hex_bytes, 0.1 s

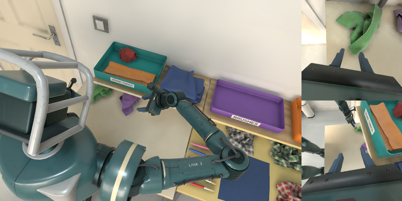R 16 795 579, -61 70 37, 33 -20 92, 53. L -368 1113 837, 31 84 44, 82 -1 -57, 45. Base. Camera 1167, 5 80 60, 100 -7 0

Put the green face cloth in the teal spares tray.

80080080080080080083980080080080080080097A800800800
